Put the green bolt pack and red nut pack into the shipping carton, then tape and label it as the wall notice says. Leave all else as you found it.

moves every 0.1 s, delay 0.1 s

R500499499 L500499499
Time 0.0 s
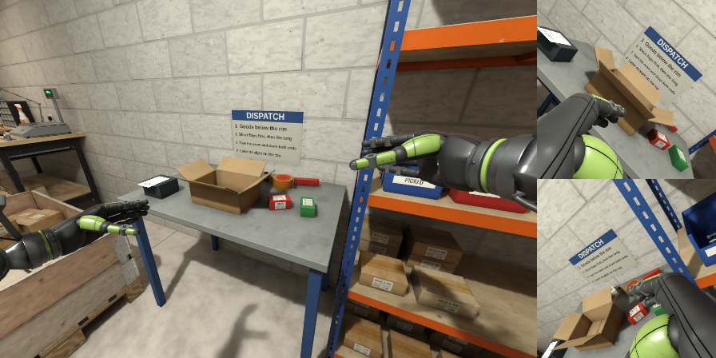C522 R538521332419527552553497585096t515488623i521606624m504606625r487607622l472604602e619562283 L424562350592517536536503407096t515512623i521394624m504394625r487393622l472396602e397615263 E493522

R500498499 L500498499
R500494499e500495500 L500494500e500495500
R500490500e500490500 L500489500e500490500
R500485500e500486499 L500485499e500486499
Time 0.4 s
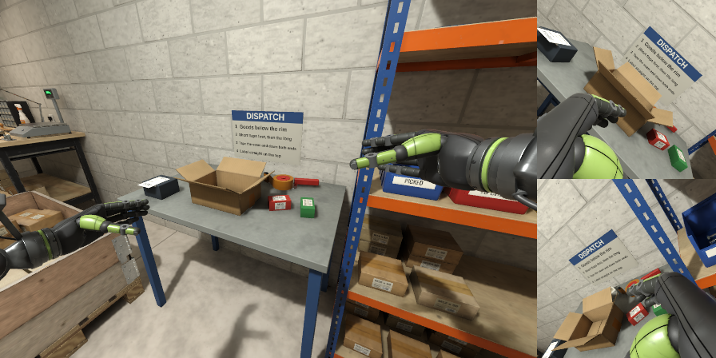C522 R538520332419527551553497585096t515488623i521606624m504606625r487607622l472604602e619562283 L424562350592517536536503407096t515512623i521394624m504394625r487393622l472396602e397616263 E493522

R500481499e500482500 L500482499e500482500
R500477499e499479501 L499477499e500479501
R500474499e498477503 L499473499e499476503
R499474499e498477503 L500474500e499477502
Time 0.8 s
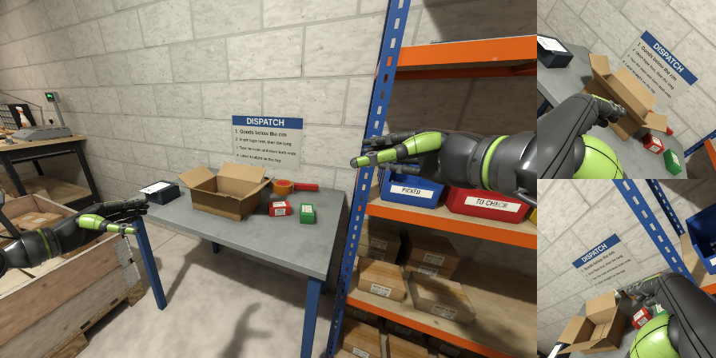C522 R538520332419527552553497585096t515488623i521606624m504606625r487607622l472604602e618563283 L424561350592517536536503407096t515512623i521394624m504394625r487393622l472396602e397616263 E493522

R499477499e499478501 L500478500e499479500
R500479499e500480500 L500480499e500480499
R501479499e500480499 L500479499e500480499
R500478499e500479500 L500477499e500479500
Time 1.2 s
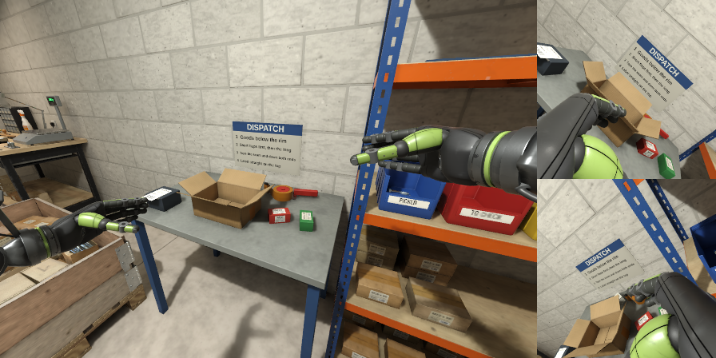C522 R538519332419527551553497585096t515488623i521606624m504606625r487607622l472604602e618562284 L424560350592517536536503407096t515512623i521394624m504394625r487393622l472396602e396615264 E493522

R500479499e501480499 L500479499e500480500
R500480499e501481499 L500480499e501481499
R500479499e500480499 L500479499e501480500
R500477499e500478501 L500477499e500479500
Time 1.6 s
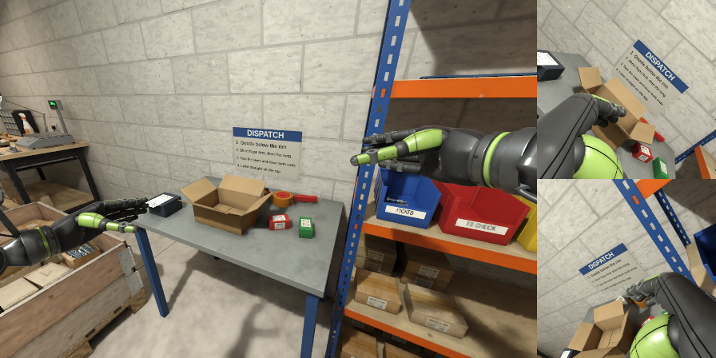C522 R538519332419527551553497585096t515488623i521606624m504606625r487607622l472604602e618562284 L424560350592517536536503407096t515512623i521394624m504394625r487393622l472396602e397615264 E493522

R500478499e500479500 L500478499e500479500
R500478499e500479500 L500478499e500479500
R500479498e501480499 L500479499e500480499
R500479498e500479499 L500479499e500480499
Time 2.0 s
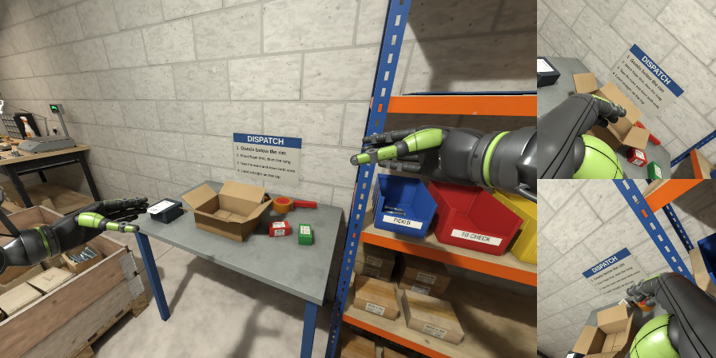C522 R538519332419527551553497585096t515488623i521606624m504606625r487607622l472604602e618561284 L424560350592517536536503407096t515512623i521394624m504394625r487393622l472396602e397614264 E493522

R500478498e500479500 L500479498e500480500
R500478499e499480501 L500478498e500480500
R500479499e500480500 L500478499e500480500
R500480499e501480499 L500479499e500480500
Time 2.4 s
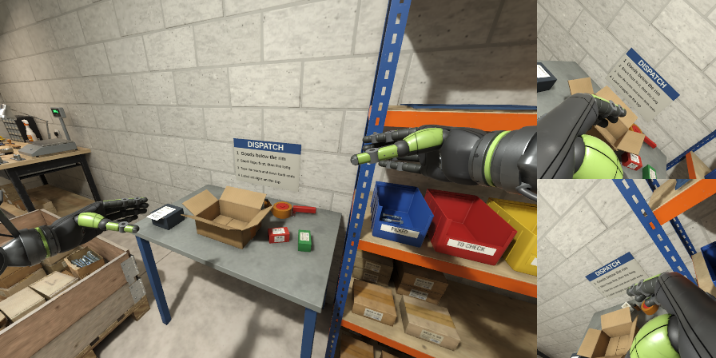C522 R538519332419527551553497585096t515488623i521606624m504606625r487607622l472604602e618562284 L424560350592517536536503407096t515512623i521394624m504394625r487393622l472396602e397615264 E493522

R500480498e500480499 L500480499e500481500
R500480498e500481500 L500480498e500481500
R500480498e500482500 L500480499e501481500
R500480499e500481500 L500480499e501480499
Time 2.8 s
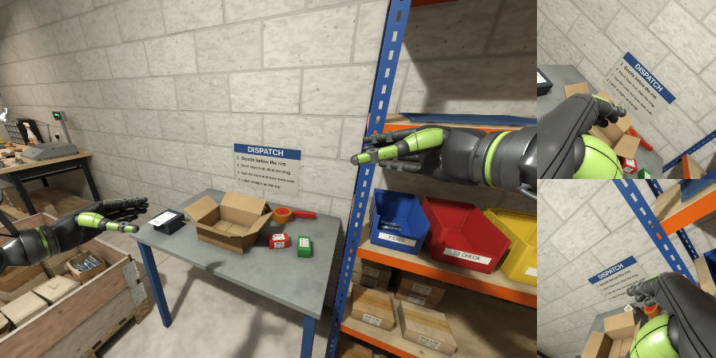C522 R538519332419527552553497585096t515488623i521606624m504606625r487607622l472604602e618562283 L424560350592517536536503407096t515512623i521394624m504394625r487393622l472396602e396615264 E493522

R500482499e502481498 L500482499e501481498
R500485498e503483496 L500485498e502484497
R500490498e502489498 L500490498e502490498
hold
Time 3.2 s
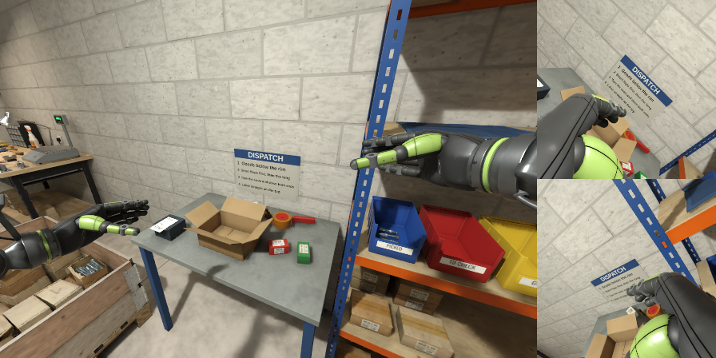C522 R538521332418527551553497585096t515488623i521606624m504606625r487607622l472604602e619562282 L424562350592517536536503407096t515512623i521394624m504394625r487393622l472396602e397616263 E493522

L500498499
hold
hold
hold
hold
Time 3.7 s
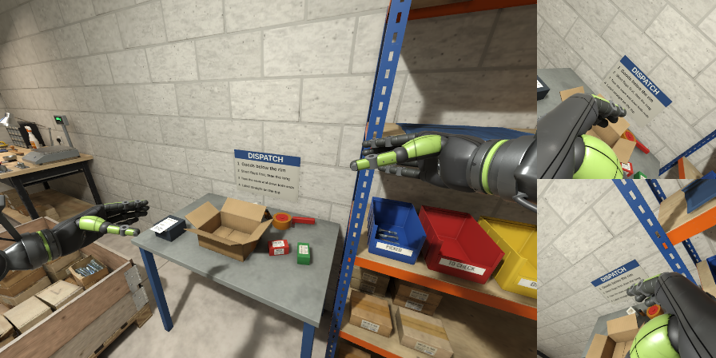C522 R538521332419527551553497585096t515488623i521606624m504606625r487607622l472604602e619562282 L424562350592517536536503407096t515512623i521394624m504394625r487393622l472396602e397615262 E493522

R499498499
R495499498500498502500
R490500498499496504500
R484501497497493507500
R479502497496491510500e496506506
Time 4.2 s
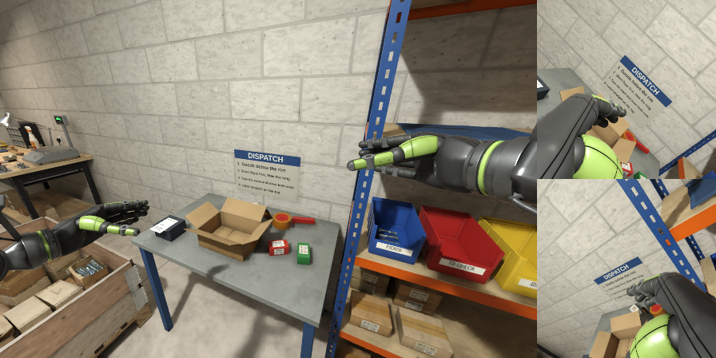C522 R536521331416525549550499586096t515488623i521606624m504606625r487607622l472604602e618563283 L424562350592517536536503407096t515512623i521394624m504394625r487393622l472396602e397615263 E493522

R475502496495489512500e496507506
R471502493493486515500e494508507
R468501490491484518500e492513510
R466501488489482520500e490515511
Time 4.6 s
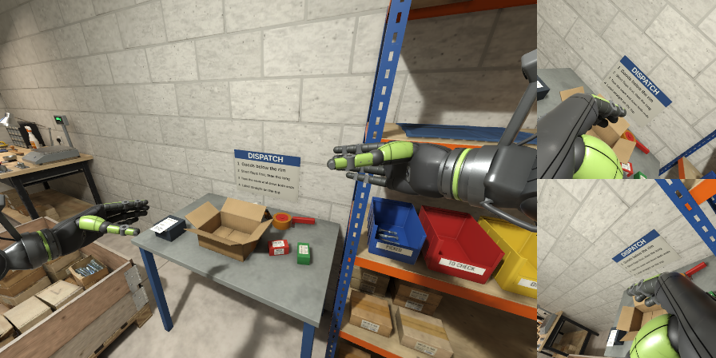C522 R527521330408514536537511592096t515488623i521606624m504606625r487607622l472604602e616565286 L424562350592517536536503407096t515512623i521394624m504394625r487393622l472396602e397615263 E493522

R465500485487480523500e488518511
R466498482483479526500e487520511
R469495480480478528500e485522511
R473493479477476530500e485525509
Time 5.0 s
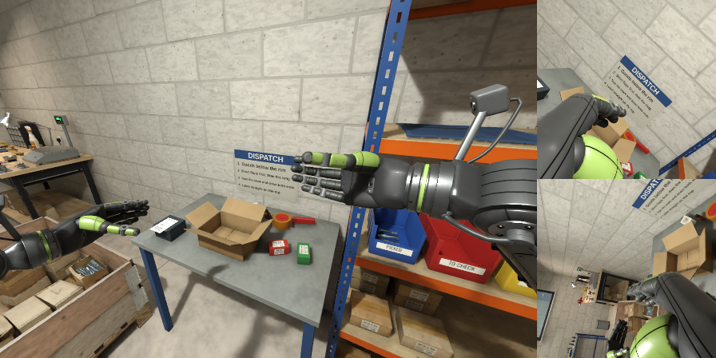C522 R510521322402482505498539592096t515488623i521606624m504606625r487607622l472604602e611573291 L424562350592517536536503407096t515512623i521394624m504394625r487393622l472396602e397615262 E493522

R478490479474475532500e483527508
R485487480471474533500e481530507
R492485483468472534500e479531505
R501484489466471535500e480533501
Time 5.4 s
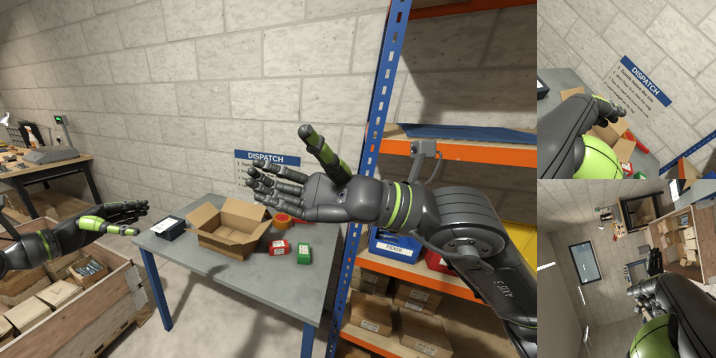C522 R501515313423437488444556561096t515488623i521606624m504606625r487607622l472604602e604584295 L424562350592517536536503407096t515512623i521394624m504394625r487393622l472396602e397615262 E493522

R509485495464470537500e478535498
R516487502463470538500e477536496
R523492510462469539500e475537493
R528498517462468541500e474537489
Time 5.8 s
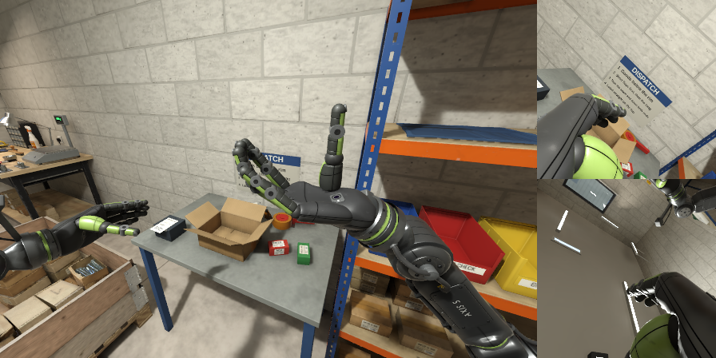C522 R506508312471405509404529501096t515488623i521606624m504606625r487607622l472604602e595599294 L424562350592517536536503407096t515512623i521394624m504394625r487393622l472396602e397615262 E493522

R533506524463469542500e473536486
R535515528464470543500e473535483
R537526533465472545500e472534480
R536537534467475547500e472532477
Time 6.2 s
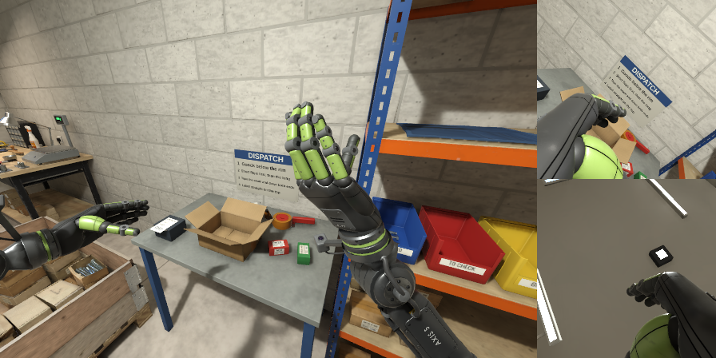C522 R521511325513420559419457460096t515488623i521606624m504606625r487607622l472604602e584614288 L424562350592517536536503407096t515512623i521394624m504394625r487393622l472396602e397615262 E493522

R535548533470478548500e472530474
R532557530472481548500e473527472
R528564526473485548500e474524471
R524569519475489547500e474521471
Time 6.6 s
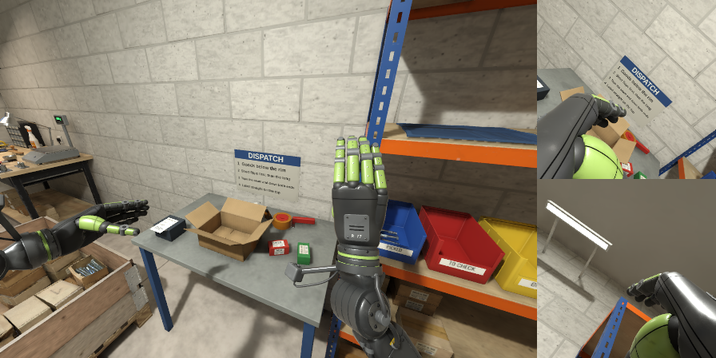C522 R536534341525472593484404475096t515488623i521606624m504606625r487607622l472604602e573627277 L424562350592517536536503407096t515512623i521394624m504394625r487393622l472396602e397615262 E493522

R519573512476493546500e474518470
R515574504478497544500e475516471
R511573497479501541500e477512472
R507570491480504537500e478510473
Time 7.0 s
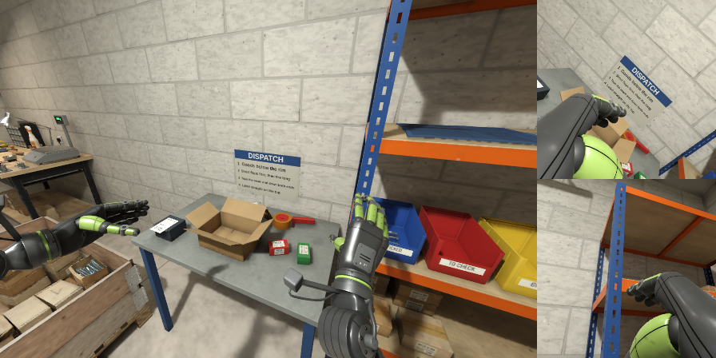C522 R544567348515521597551415511096t515488623i521606624m504606625r487607622l472604602e563636264 L424562350592517536536503407096t515512623i521394624m504394625r487393622l472396602e397615262 E493522

R503565486482506534500e480507475
R501560482483507530500e481506477
R499553479484508526500e483504479
R498546478485509523500e485502482
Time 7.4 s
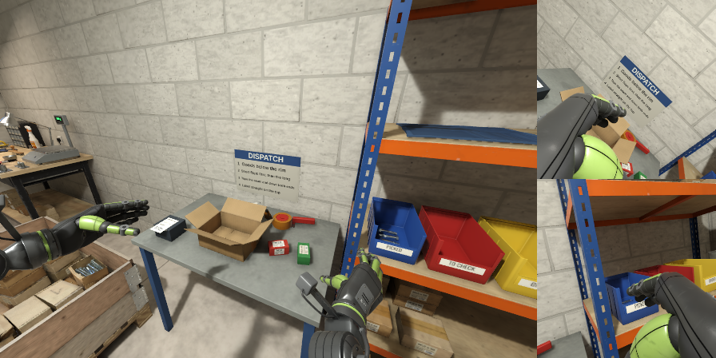C522 R545597342502551586587457523096t515488623i521606624m504606625r487607622l472604602e555639252 L424562350592517536536503407096t515512623i521394624m504394625r487393622l472396602e398615263 E493522

R497539479487509519500e487501484
R497532480489508515500e489501486
R498525482491507512500e491501489
R498518486493505509500e493500492
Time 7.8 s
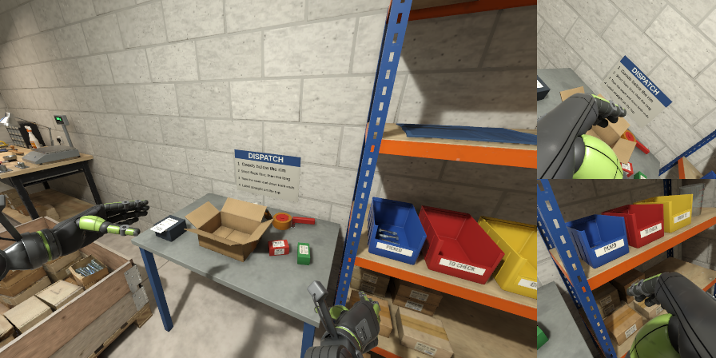C522 R543616333495566575598489516096t515488623i521606624m504606625r487607622l472604602e550640244 L424562350592517536536503407096t515512623i521394624m504394625r487393622l472396602e398615263 E493522

R499512490495503506500e495500495
R500506494497502504500e497500498
R501502497
hold
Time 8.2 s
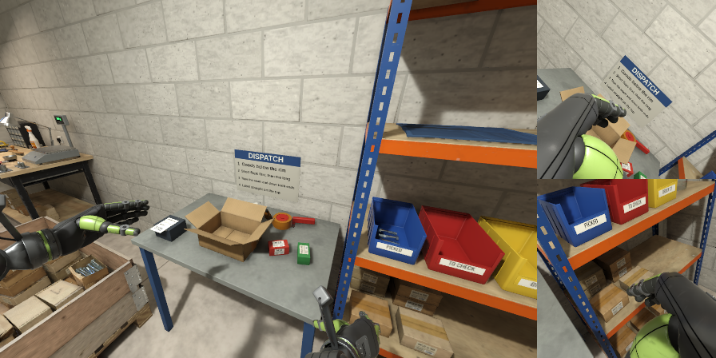C522 R542622328492571570599500511096t515488623i521606624m504606625r487607622l472604602e548640241 L424562350592517536536503407096t515512623i521394624m504394625r487393622l472396602e398615263 E493522

hold
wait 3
R502498499
hold
hold
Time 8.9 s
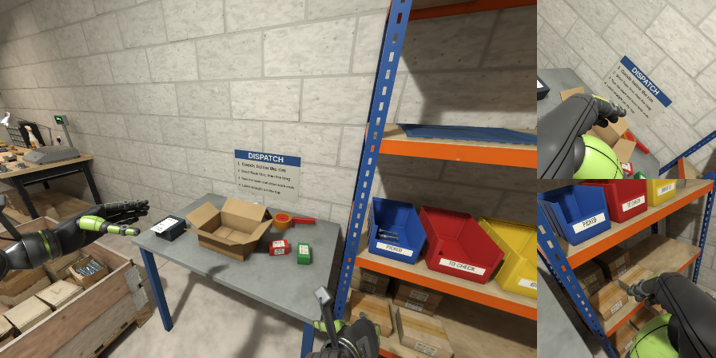C522 R542622328492571570599500511096t515488623i521606624m504606625r487607622l472604602e548640241 L424562350592517536536503407096t515512623i521394624m504394625r487393622l472396602e398615263 E493522

hold
B502502499
B506506495
B512511490
B518517484
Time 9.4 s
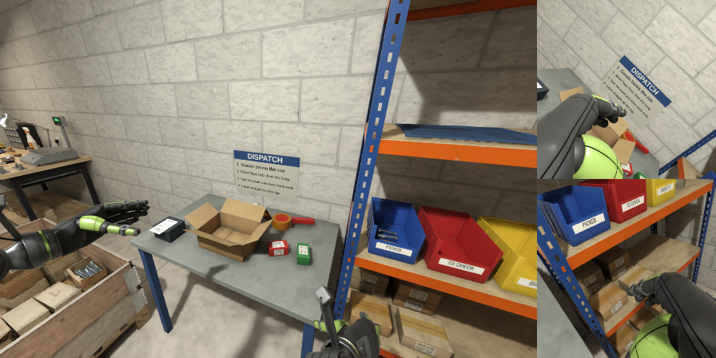C522 R542622328492571570599500511096t515488623i521606624m504606625r487607622l472604602e547640242 L424562350592517536536503407096t515512623i521394624m504394625r487393622l472396602e397615264 E493522

B525523480
B530528475
B535532471
B539535467
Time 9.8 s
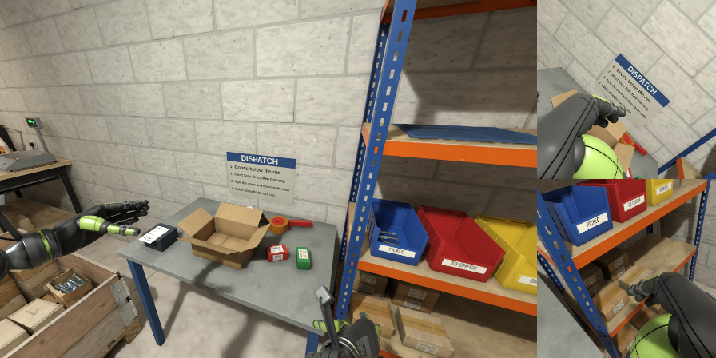C522 R542622328492571570599500511096t515488623i521606624m504606625r487607622l472604602e547640242 L424562350592517536536503407096t515512623i521394624m504394625r487393622l472396602e397615263 E493522

B544538464
B547542462
B550544460
B552546458
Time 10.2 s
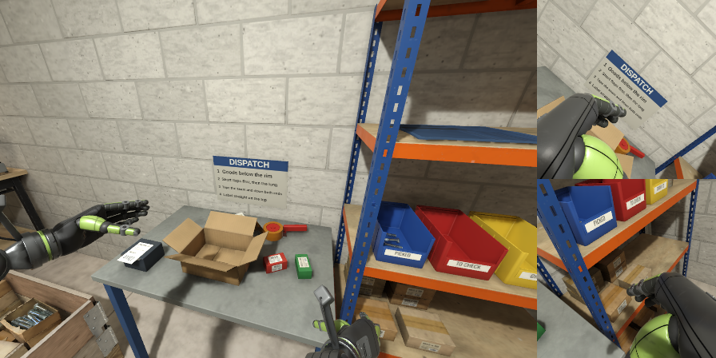C522 R542622328492571570599500511096t515488623i521606624m504606625r487607622l472604602e550640240 L424562350592517536536503407096t515512623i521394624m504394625r487393622l472396602e399615259 E493522

B553547456
B553547456
B553546457
B552545458
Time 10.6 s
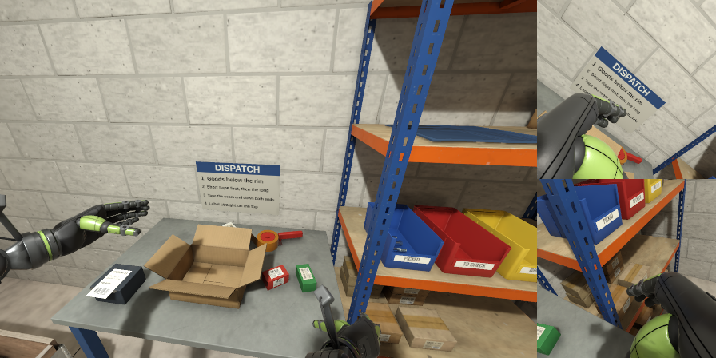C522 R542622328492571570599500511096t515488623i521606624m504606625r487607622l472604602e551640240 L424562350592517536536503407096t515512623i521394624m504394625r487393622l472396602e400615259 E493522

B550544459
B547542461
R502499498 B544539464
B540536467
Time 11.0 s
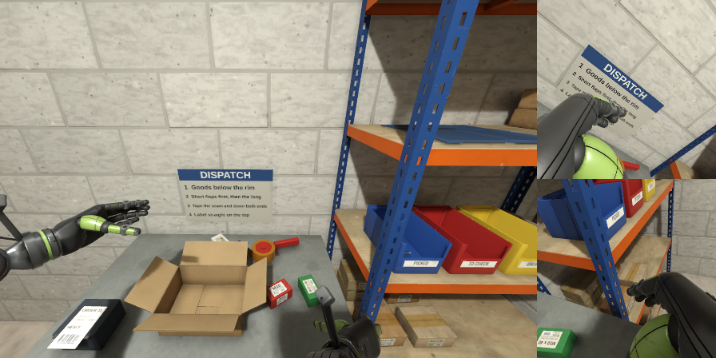C522 R542622328492571570599500511096t515488623i521606624m504606625r487607622l472604602e550640240 L424562350592517536536503407096t515512623i521394624m504394625r487393622l472396602e400615259 E493522

B535532471
B530527475
B524522479
B519518484
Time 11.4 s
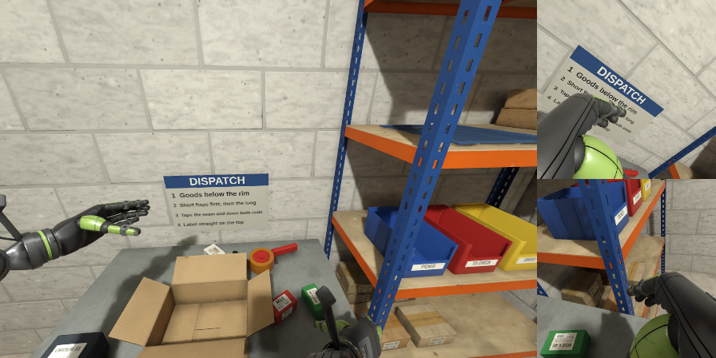C522 R543622327492571570599500511096t515488623i521606624m504606625r487607622l472604602e550640240 L425562350592517536536503407096t515512623i521394624m504394625r487393622l472396602e400615260 E493522

B513513489
B507507494
hold
R502499498
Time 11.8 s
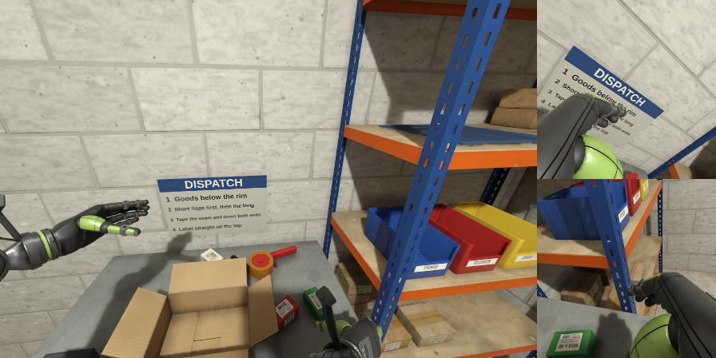C522 R543622327492571570599500511096t515488623i521606624m504606625r487607622l472604602e549640240 L425562350592517536536503407096t515512623i521394624m504394625r487393622l472396602e399615262 E493522

hold
hold
hold
hold
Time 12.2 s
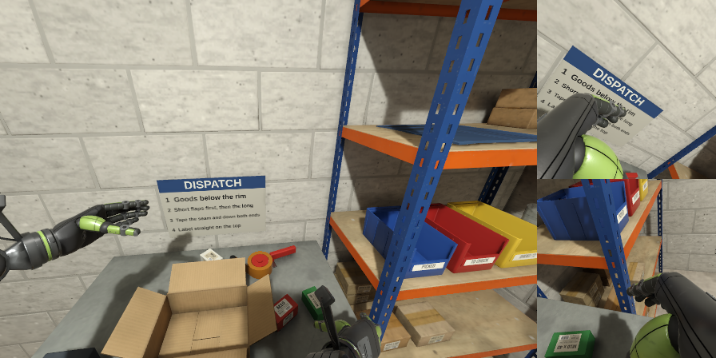C522 R542622328492571570599500511096t515488623i521606624m504606625r487607622l472604602e547640242 L424562350592517536536503407096t515512623i521394624m504394625r487393622l472396602e397615263 E493522

hold
hold
hold
hold
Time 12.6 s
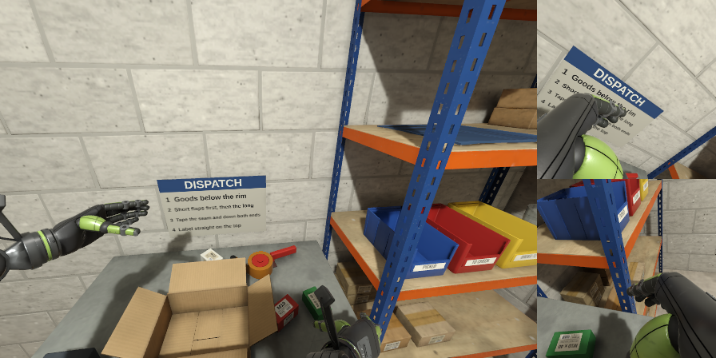C522 R542622328492571570599500511096t515488623i521606624m504606625r487607622l472604602e548640241 L424562350592517536536503407096t515512623i521394624m504394625r487393622l472396602e398615263 E493522

E503509
E511532
E522563
E531588
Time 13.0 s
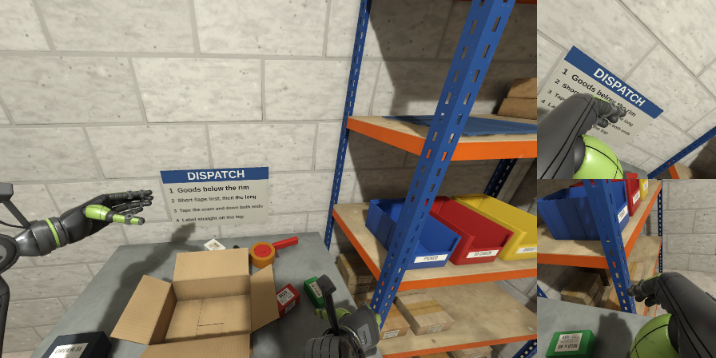C526 R544621327494571570600500509096t515488623i521606624m504606625r487607622l472604602e548638240 L427561352592517534534503406096t515512623i521394624m504394625r487393622l472396602e398614265 E495526

E533594
E527577
hold
hold
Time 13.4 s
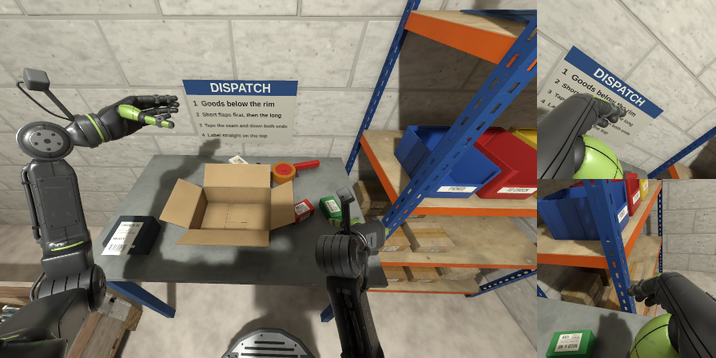C545 R555614324502571571600500497096t515488623i521606624m504606625r487607622l472604602e549632238 L441554363596517523523503403096t515512623i521394624m504394625r487393622l472396602e403607279 E502545

hold
hold
hold
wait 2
R504507513497497501500t500509501i500491501m500490500r500491500l500493504 L490512497497496505500
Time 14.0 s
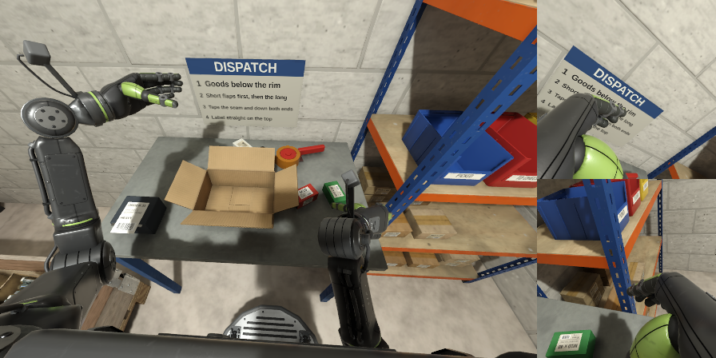C550 R558613324504571571600500495096t515488623i521606624m504606625r487607622l472604602e549631237 L445553365596517521521503402096t515512623i521394624m504394625r487393622l472396602e404606283 E503550

R507516528494493502500t500505502i500497501m500498500r500494500l500496502 L478526496495492511500
R509522539493491502500t500521504i500489503m500493501r500492500l500494503 L470536496493489515500
R508525543492490501500t500504500i500495500m500495500e522497529 L467540496492487516500
R508527544492491500500i500497499m500496499e538493534 L466541495491487517500
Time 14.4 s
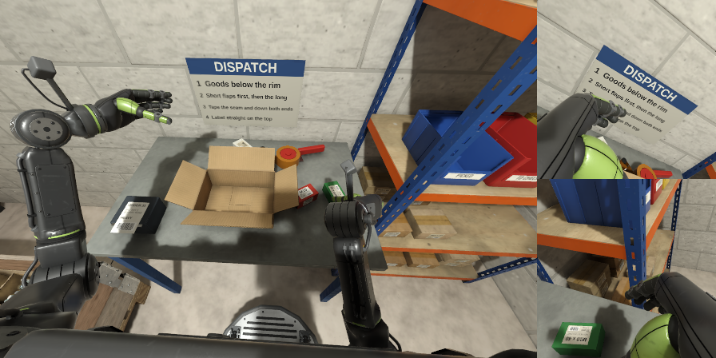C550 R559621337495577564600502505082t515501626i521597627m504600626r488598622l472596606e551630244 L434566364589535531533499406096t515512623i521394624m504394625r487393622l472396602e399606276 E503550

R510528544493492499500i500502498m500497499e545489536 L467541495491487517500
R510528544493492499500t500502500i500501500m500498500r500499500e544484536 L467541495491487517500
R510527541492493498500t500499500i500499500m500499500e532483535 L468540495492488517500
R509523534492493497500i500499500e517485528 L472534496493489515500
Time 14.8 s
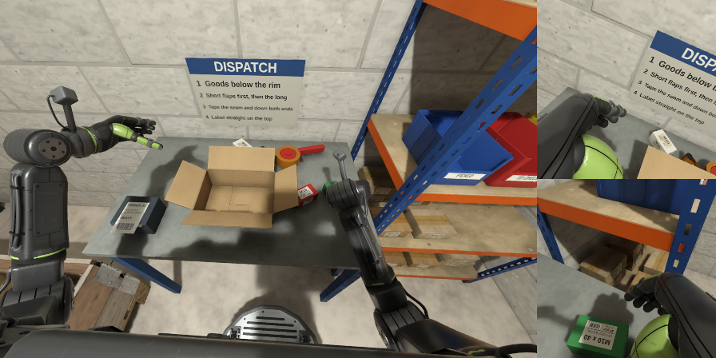C550 R562634355489584554599502517080t515500625i521596626m504595625r488596622l472595607e568626258 L418585363570559541552498414096t515512623i521394624m504394625r487393622l472396602e392607265 E503550

R506518525493493497500 L479527497494491511500
R503509514496496498500 L488514498497495506500
hold
R501499499 L501498499500500501500
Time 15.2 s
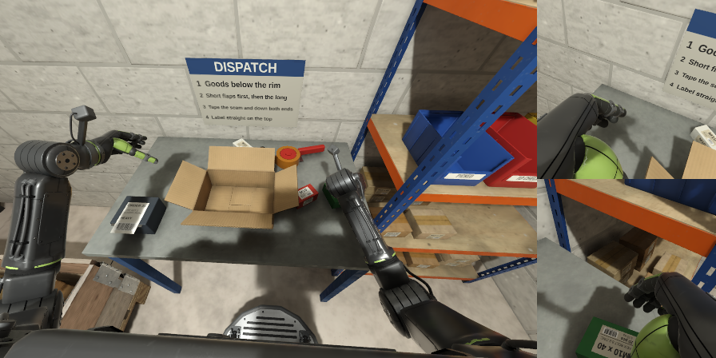C550 R564641364488588546597500524082t515498625i521595626m504595625r488596622l472595607e572621267 L410596363557570543560500420096t515512623i521394624m504394625r487393622l472396602e391607260 E503550

hold
R501502500500499500500
R499512502
R497523505
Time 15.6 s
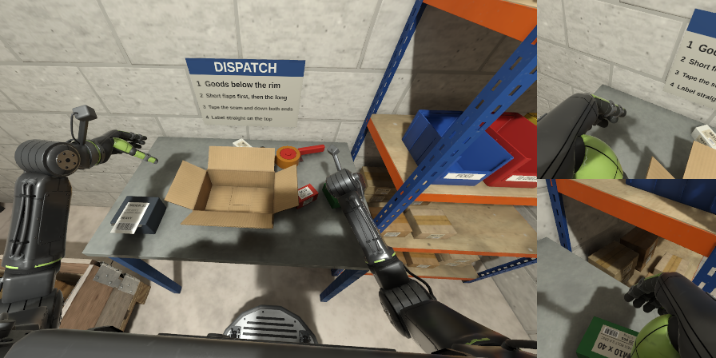C550 R564641365488588546597500525082t515498625i521595626m504595625r488596622l472595607e572621267 L410596363556571543560500420096t515512623i521394624m504394625r487393622l472396602e390607260 E503550

R496528506500500499500
R497527505t500503500i500497500m500497500r500497500l500499500
R499522504500500500500t500506500e499500502
R500516503t500502500e505498504
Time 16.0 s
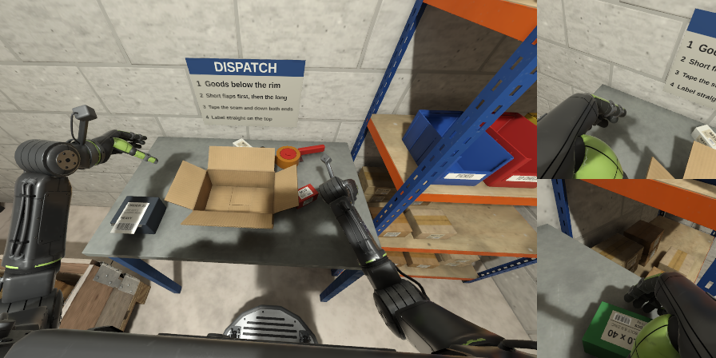C550 R562653367489588545597499525079t515500625i521594626m504594625r488594622l473593608e569622267 L410596363556571543560500420096t515512623i521394624m504394625r487393622l472396602e390607260 E503550

R501507501t500508500i500495500m500497500
Rt500499500i500499500m500500501l499502499
R500499499i500501500
Rt500508500i500490500m500488500r500488500l499500500
